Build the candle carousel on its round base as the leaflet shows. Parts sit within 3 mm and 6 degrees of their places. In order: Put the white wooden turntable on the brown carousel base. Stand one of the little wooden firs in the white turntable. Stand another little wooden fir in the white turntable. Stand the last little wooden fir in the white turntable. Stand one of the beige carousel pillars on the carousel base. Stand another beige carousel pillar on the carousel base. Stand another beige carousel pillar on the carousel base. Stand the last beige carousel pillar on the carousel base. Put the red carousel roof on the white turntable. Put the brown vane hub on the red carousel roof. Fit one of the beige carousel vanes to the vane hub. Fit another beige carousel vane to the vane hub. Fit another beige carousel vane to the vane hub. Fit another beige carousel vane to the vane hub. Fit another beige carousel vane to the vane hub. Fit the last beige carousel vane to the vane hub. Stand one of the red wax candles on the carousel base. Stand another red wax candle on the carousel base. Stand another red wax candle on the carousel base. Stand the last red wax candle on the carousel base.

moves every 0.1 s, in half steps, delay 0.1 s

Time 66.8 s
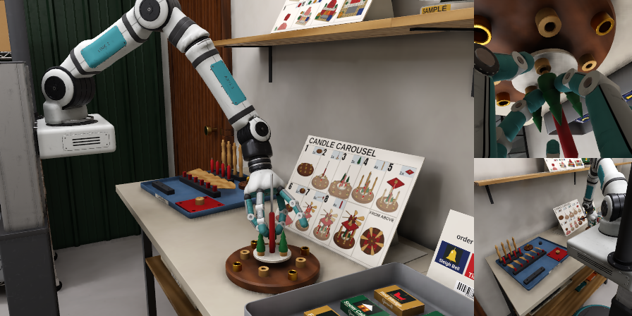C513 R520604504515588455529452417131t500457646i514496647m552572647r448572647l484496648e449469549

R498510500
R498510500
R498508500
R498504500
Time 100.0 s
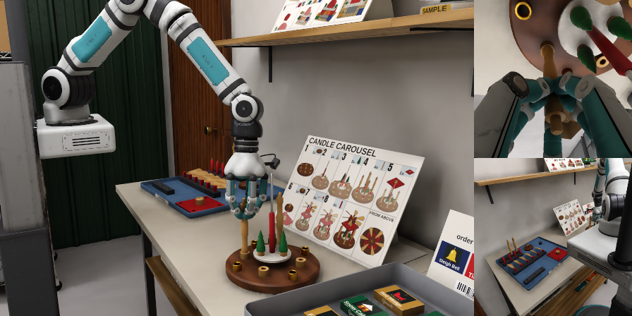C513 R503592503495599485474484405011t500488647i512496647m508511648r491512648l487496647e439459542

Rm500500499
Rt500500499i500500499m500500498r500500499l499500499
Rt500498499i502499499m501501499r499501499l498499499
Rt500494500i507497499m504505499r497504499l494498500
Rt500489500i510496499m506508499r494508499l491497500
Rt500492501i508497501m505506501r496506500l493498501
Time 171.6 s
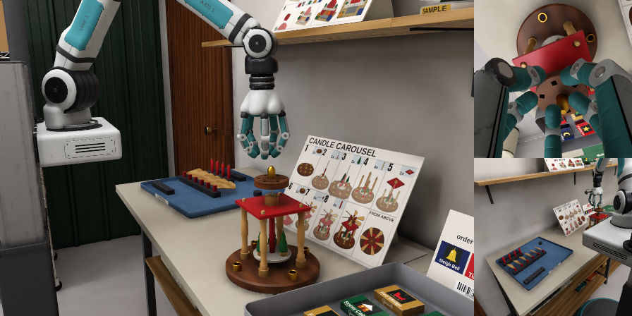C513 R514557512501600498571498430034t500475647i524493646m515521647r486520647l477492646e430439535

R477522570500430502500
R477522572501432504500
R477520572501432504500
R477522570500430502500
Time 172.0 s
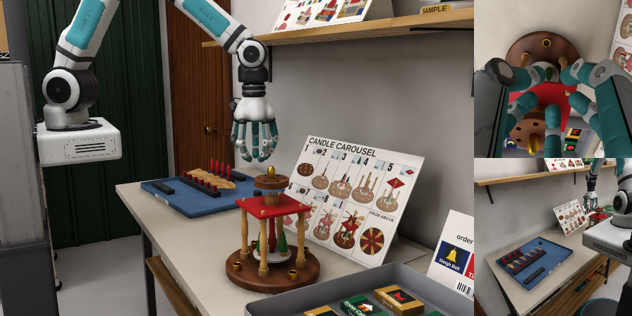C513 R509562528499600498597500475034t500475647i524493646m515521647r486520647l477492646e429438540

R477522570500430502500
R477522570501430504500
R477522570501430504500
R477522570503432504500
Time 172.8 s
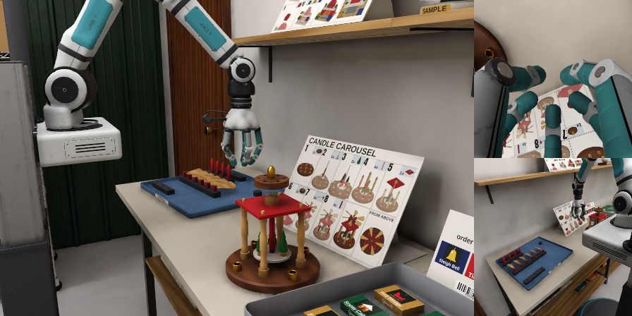C513 R500572559498600497568504573034t500475647i524493646m515521647r486520647l477492646e430439552

R477522568503432504500
R477522570503432504500
R477522570503430504500
R479522569503430504500
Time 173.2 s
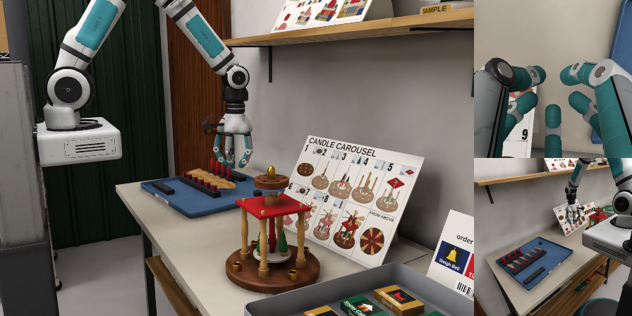C513 R495578575496600496521504598034t500475647i524493646m515521647r486520647l477492646e431441559

R479522569503430504500
R479522569504432503500
R477522568504432503500
R477522568505430505500
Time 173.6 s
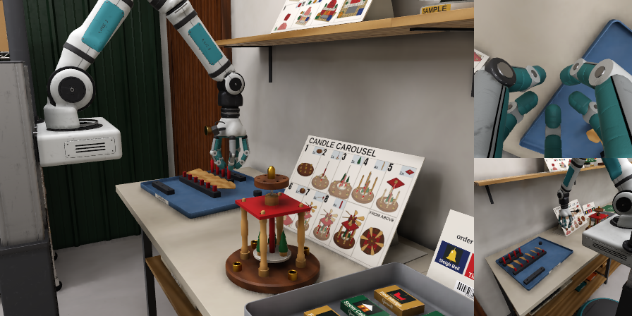C513 R491583591495600496469503595034t500475647i524493646m515521647r486520647l477492646e433444567

R479522567505430505500
R479522567504432503500
R477522568504432503500
R479522569504430503500
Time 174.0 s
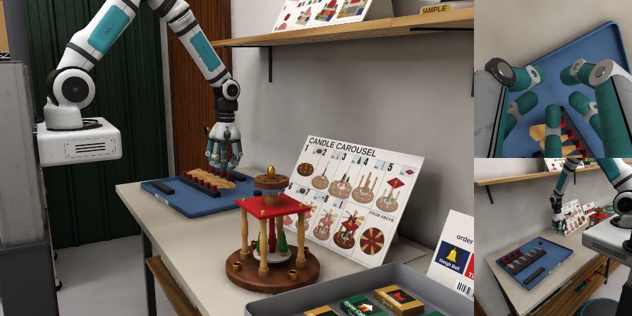C513 R486588607494600495425499566034t500475647i524493646m515521647r486520647l477492646e435448576

R479522567505430505500
R479522567505430505500
R479522567505432505500
R479520567507432505500
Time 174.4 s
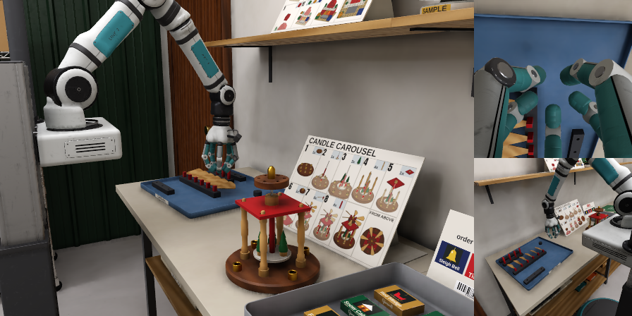C513 R482594622493600494402494518034t500475647i524493646m515521647r486520647l477492646e436454585

R479520567507430505500
R479522567507430505500
R479528565507434505500
R483544551504450503500
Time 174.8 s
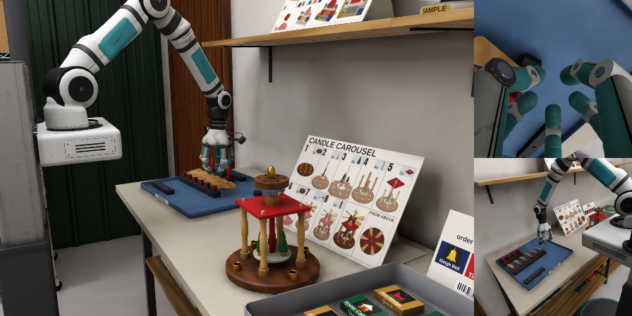C513 R477599638491599494407490466034t500475647i524493646m515521647r486520647l477492646e436461595

R488556532504466501500
R494538513502482502500
hold
hold
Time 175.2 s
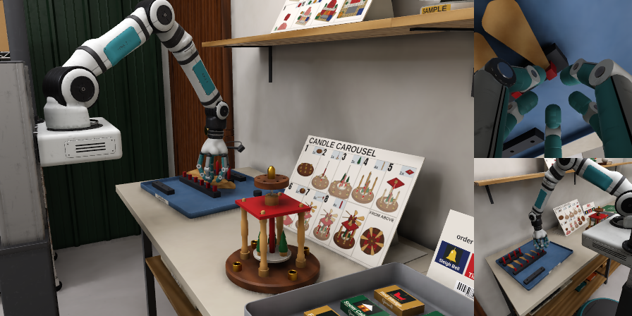C513 R475608645491599494417489446034t500475647i524493646m515521647r486520647l477492646e437467600

hold
hold
hold
R501498496
hold
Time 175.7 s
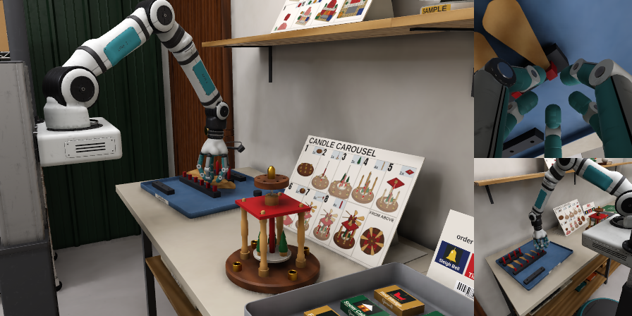C513 R475608644491599494416489446034t500475647i524493646m515521647r486520647l477492646e437467599

hold
hold
Rt500511500i497501500m504506499r496506499l502501500
Rt500519493m510513504r490513504
Rt500526484m510513504r490513504
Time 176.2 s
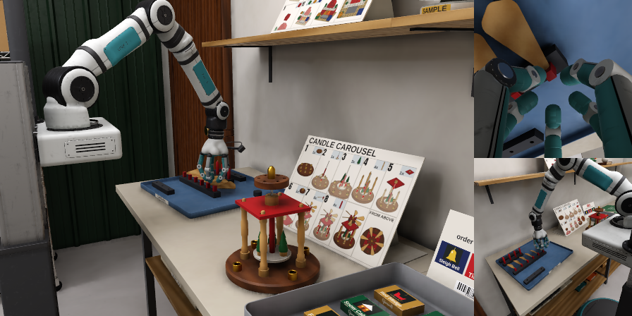C513 R475608644491599494416489446035t500480647i523493646m517523647r484522647l477492646e437467599

Rt500526479m510513503r490513503
Rt500521481m510514502r490514502
Rt500516485m510514501r490514501
Rt500514486m510514500r490514500
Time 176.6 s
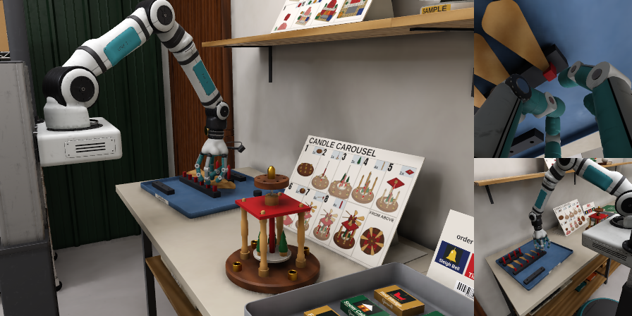C513 R475608644491599494416489446057t500511624i521493646m529540651r471539651l478493646e437467599

Rt500513482m510514499r490514499
Rt500510481m510514498r490514498
Rt500506488m510514497r490514497
Rt500502492m510514496r490514496
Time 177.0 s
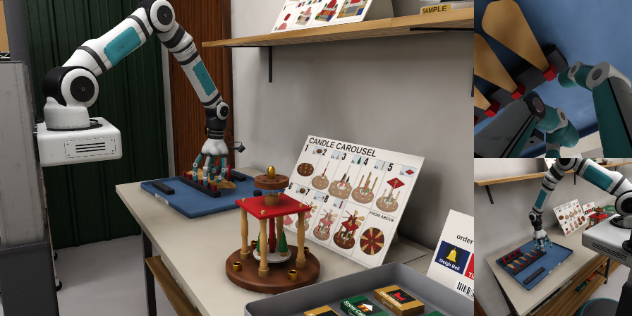C513 R475608644491599494416489446094t500526603i521493646m541557651r459556650l479493646e437467599

Rt500501497m510514496r490514496
R499500496t500500498m505507497r495507497
R499516496502502500500t500500498m505507497r495507497
R501532496m505507497r495507497
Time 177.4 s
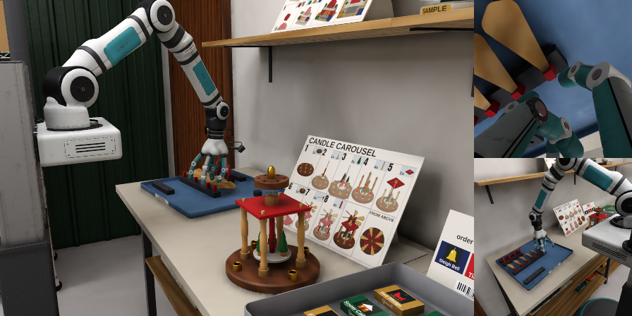C513 R476608644491599494416489446117t500528599i521493646m551570646r450569646l479493646e438468600

R501534496t500500499m505507497r495507497
R500524498t500500501m505507496r495507496
R498512498m505507496r495507496
Rt500500502m505507496r495507496
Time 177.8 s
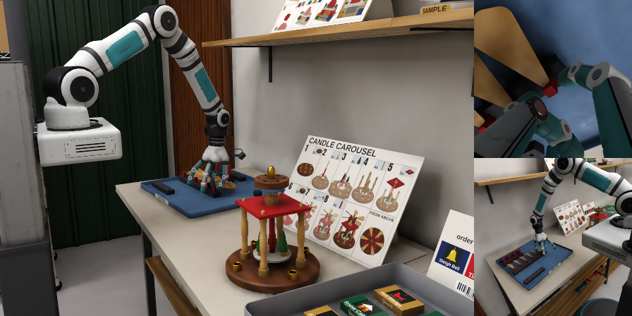C513 R476615644491599495416489447131t500528598i521493646m557578643r444577643l479493646e440472601

Rt500500502m505507495r495507495
Rt500500501m505507495r495507495
Rt500499499i496501500m505507495r495507495l504501500
Rm505506495r495506495
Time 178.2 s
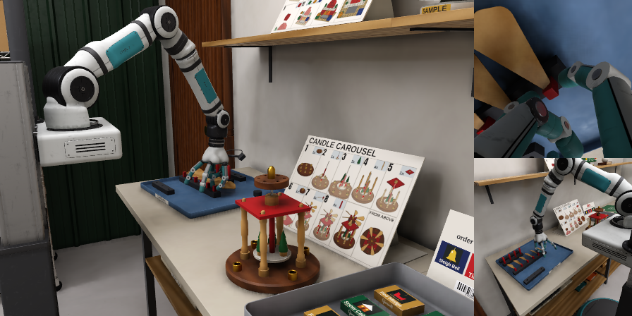C513 R476615644491599495416490447145t500528600i521494646m563587637r438586637l479493646e440472601

Rt500500498m503505495r496506494
Ri496501500m502503497r496506495l503501500
Rm502504496l503501500
Rt500500501i496501500m502503496l503501500
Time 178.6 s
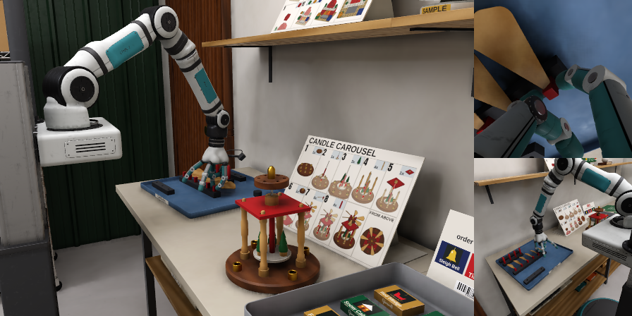C513 R476615644491599495416490447155t500527598i517495646m567592632r432593631l483494646e440472601

Rt500500501i495501499r499501499l504502499
Rt500499499i495502499l505502499
Ri494502498m502502499l505502499
Ri494502497m502502498l505501498
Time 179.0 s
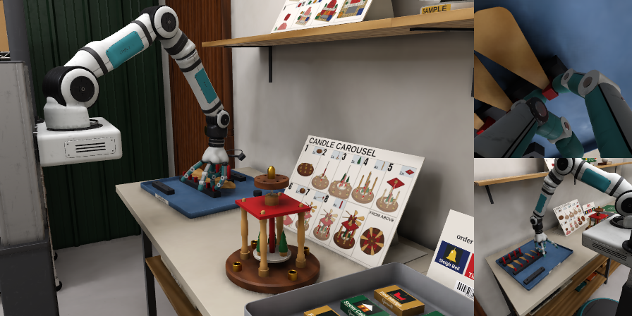C513 R476615644491599495416490447156t500527597i512496646m567592631r431595630l486496646e440472601

Ri493502497m501501499l506501498
Rt500501501l507501497
Ri494501497
R499494496t500501502
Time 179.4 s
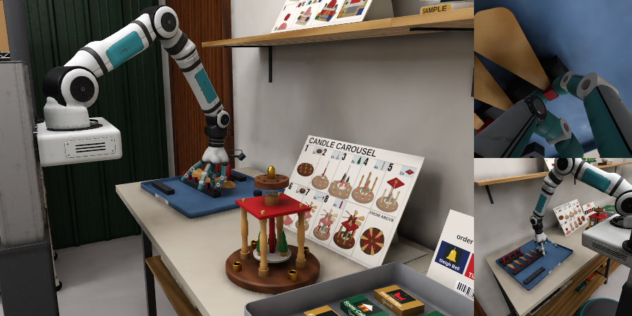C513 R476615644491599495416490447158t500527597i511497646m569594630r431595629l487497647e440472601

R499474496500500498500
R499450492
R504430471501504494500
R509420448503508490500
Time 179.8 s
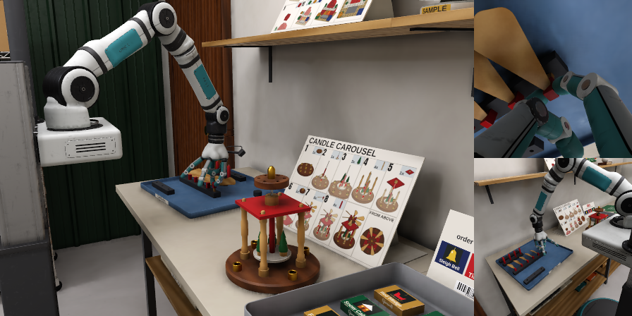C513 R476608643492600495416491447158t500528599i511497646m569594630r431595629l487497647e437464597

R513414430504512485500
R515414417506514481500
R515414413506514481500
R515414413504514481500
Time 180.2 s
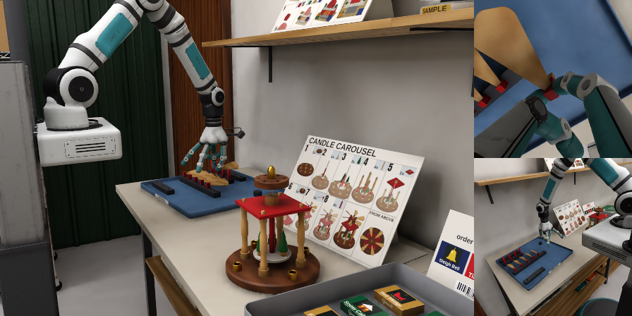C513 R479590627504600499411504455158t500528599i511497646m569594630r431595629l487497647e428446581

R517416413506516481500
R516416411506516481500
R518418409506518483500
R518422407508520485500
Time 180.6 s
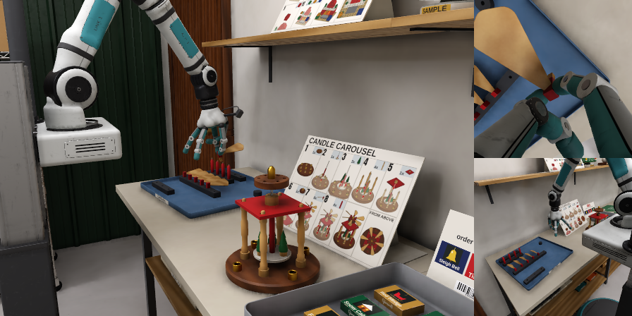C513 R483571608519598502408518467158t500528599i511497646m569594630r431595629l487497647e414434563

R521426404508524487500
R523430402509526491500
R525438398511530492500
R528442395513534494500
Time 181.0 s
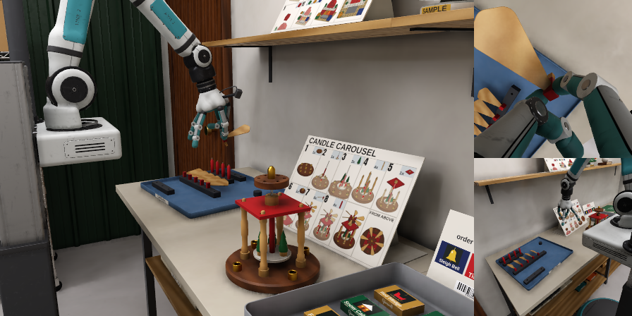C513 R488556588528596506405528486158t500528599i511497646m569594630r431595629l487497647e399429550

R528448393514538496500
R530452391514542498500
R532456391516544502500
R533458389516544502500
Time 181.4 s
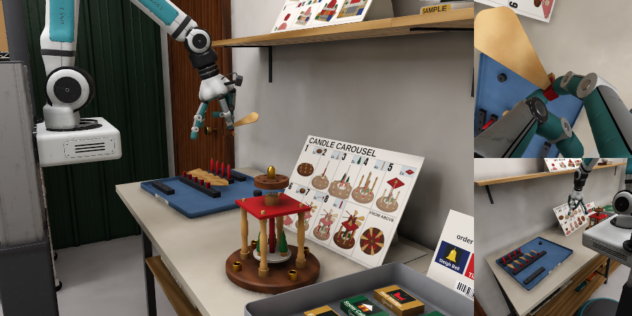C513 R495545564532594508406530518158t500528599i511497646m569594630r431595629l487497647e391428546

R535460388517544504500
R533460389517546504500
R533460389517546504500
R533460389517544504500
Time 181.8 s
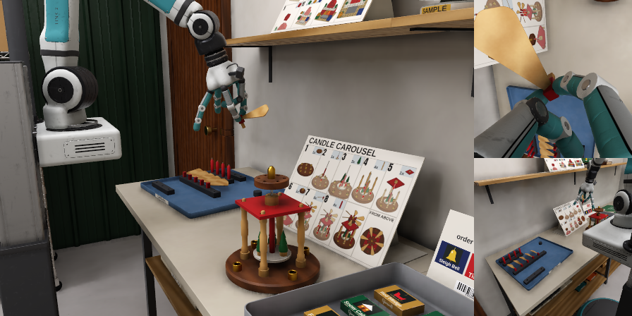C513 R502536540533594510418523552158t500528599i511497646m569594630r431595629l487497647e393428544

R533462389517544504500
R534468391517544506500
R535486396513540510500
R536508404510536517500
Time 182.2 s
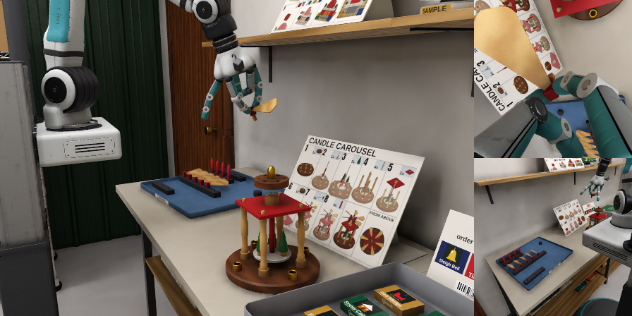C513 R509528516532594512439511578158t500528599i511497646m569594630r431595629l487497647e403430539

R534536421503528524500
R530558439498520529500
R526570456496512529500
R523572465496508529500
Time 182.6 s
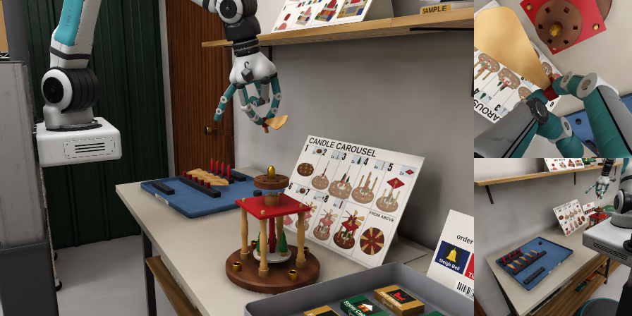C513 R516538500516598510454499589158t500528599i511497646m569594630r431595629l487497647e423437530

R520570469495506525500
R518566469494506519500
R514556472495504511500
R511544476497500504500
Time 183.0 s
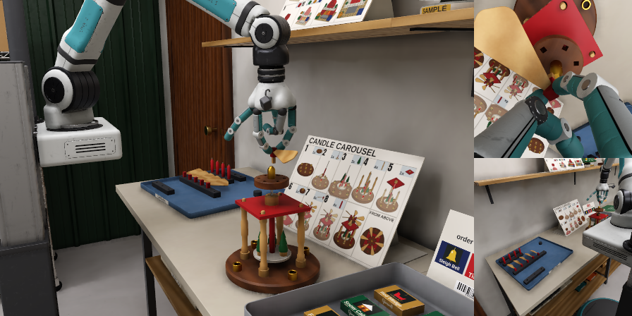C513 R521553493499600507459494591158t500528599i511497646m569594630r431595629l487497647e438447524

R504522485
R497506496500500500500
R496498501
hold
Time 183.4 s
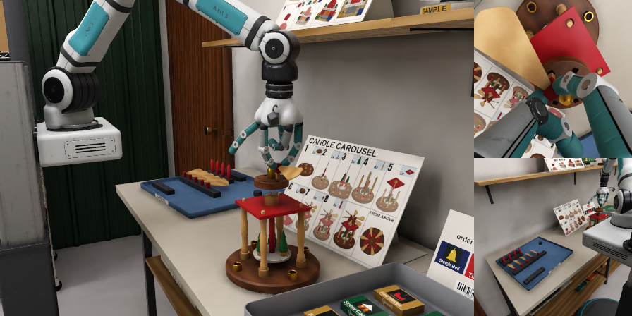C513 R522558490497600506459493591158t500528599i511497646m569594630r431595629l487497647e440449522

hold
hold
R496496503
hold
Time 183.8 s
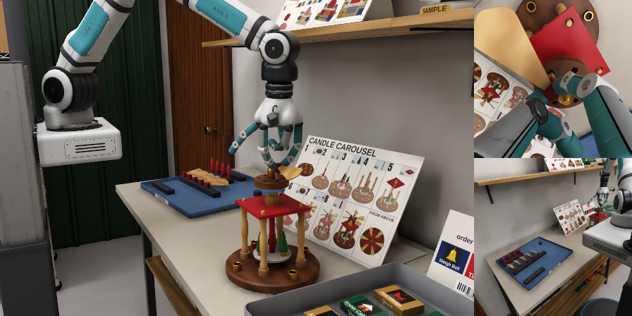C513 R522558490498600506459494591158t500528599i511497646m569594630r431595629l487497647e440449523

R496498503
hold
R496498501
hold
R496498499500498498500
R498500498501494496500
